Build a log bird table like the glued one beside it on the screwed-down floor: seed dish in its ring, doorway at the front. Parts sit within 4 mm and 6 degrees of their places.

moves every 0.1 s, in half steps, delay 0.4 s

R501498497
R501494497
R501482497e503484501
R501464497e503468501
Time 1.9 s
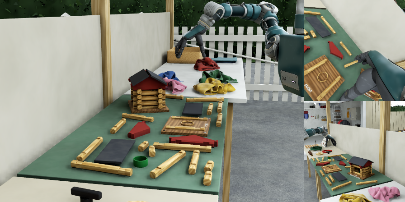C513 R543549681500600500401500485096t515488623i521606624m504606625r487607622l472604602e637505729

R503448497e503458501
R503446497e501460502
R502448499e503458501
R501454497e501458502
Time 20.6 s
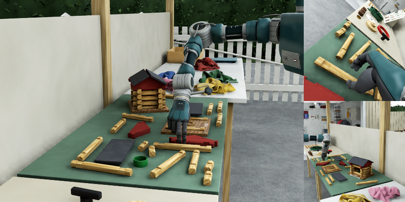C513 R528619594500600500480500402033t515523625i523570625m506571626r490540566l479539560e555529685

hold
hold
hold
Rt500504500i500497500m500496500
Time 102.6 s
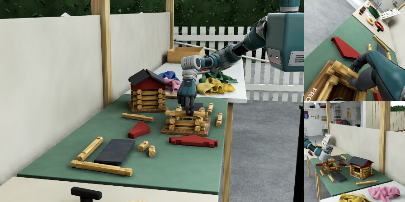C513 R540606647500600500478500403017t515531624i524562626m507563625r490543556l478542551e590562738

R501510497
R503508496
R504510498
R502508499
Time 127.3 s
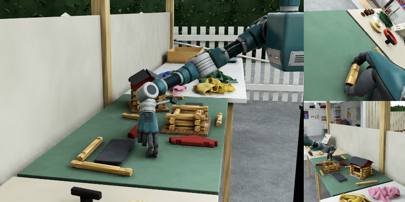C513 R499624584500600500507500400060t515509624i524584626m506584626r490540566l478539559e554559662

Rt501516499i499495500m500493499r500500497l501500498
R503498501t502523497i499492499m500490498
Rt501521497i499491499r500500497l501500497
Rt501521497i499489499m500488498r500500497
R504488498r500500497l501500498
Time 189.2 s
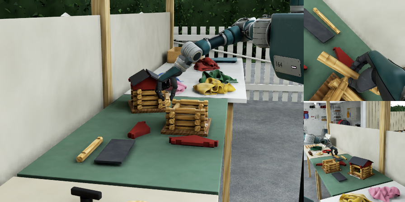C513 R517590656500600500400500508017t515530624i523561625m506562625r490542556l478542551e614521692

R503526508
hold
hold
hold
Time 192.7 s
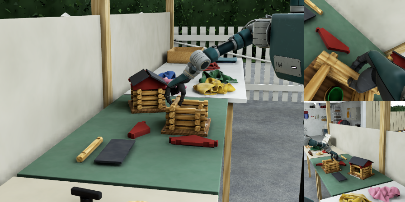C513 R524601670499600503402499522023t515527624i523564626m506565625r490542556l478542551e622523691

R499450496r500500502l500500502e513492498
R500436497r500500502l500500502
R500434497r500500502
R500450497r500500502
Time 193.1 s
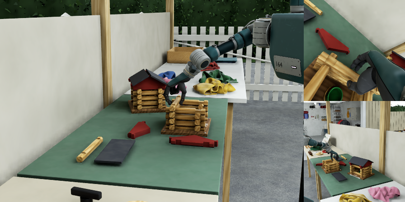C513 R523598670499600503402499522034t515522624i523571626m506571625r490540562l478540556e623523690

R500472497r500500502l501500501
R499490498l501499502
Rl501500501
Rl500500501
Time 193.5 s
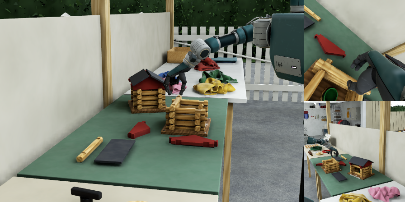C513 R524587670499600503402499522034t515522624i523571626m506572625r490540565l478540558e626520690

B500501500
B498509500
B494524500
B490538500
B489542500
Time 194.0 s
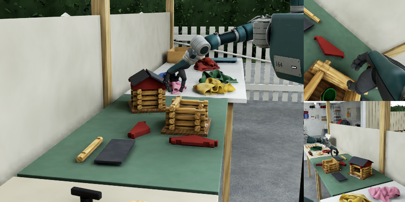C513 R524585670500600503402499522035t515522624i523571626m506572625r490540566l479539560e626520690

B491534500
B495518500
hold
hold
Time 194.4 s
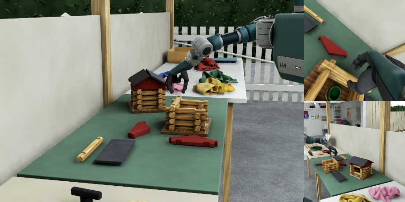C513 R529586661500600503402499522034t515522624i523571626m506572625r490540566l478539560e633520679

hold
hold
hold
hold
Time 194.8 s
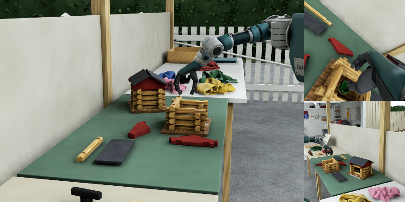C513 R534585655499600503402499522034t515522624i523571626m506572625r490540566l478539560e635520675

hold
hold
hold
hold
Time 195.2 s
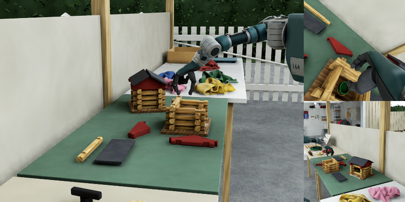C513 R533585655500600503402499522034t515522624i523571626m506572625r490540566l478539560e635520675

R500482497t500501500m500499500
R495466494
R467470475
R436490453
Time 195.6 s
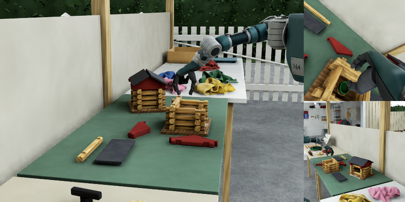C513 R533585655500600503402499522034t515522624i523571626m506572625r490540566l478539560e635520675

R408512436
R398526428
R395534424499498498500
R396536425
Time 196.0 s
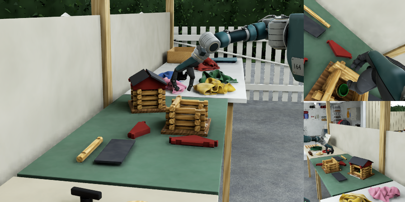C513 R527581651500600503402499522033t515523624i523571626m506571625r490540566l478539560e628519677

R400536427
R401536429498500501500
R401536429
R401536429e383508445
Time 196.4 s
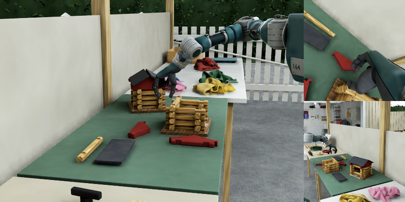C513 R506587636501600502402500521033t515523624i523571626m506571625r490540566l478539560e599521676

R400536427e386510432
R398534428500498503500e397512427
R401538429e404516419
R400536432
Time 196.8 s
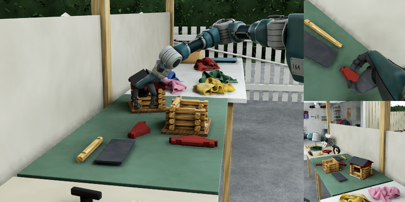C513 R485595622501600501402501521033t515523624i523571626m506571625r490540566l478539560e573523666

R400536432
R400538432498500501500
R408540436
R420542445500500503500
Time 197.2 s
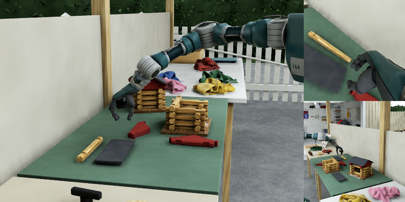C513 R464602607501600501402500520033t515523624i523571626m506571625r490540566l478539560e552526650

R444540461
R470536480
R491520494
hold
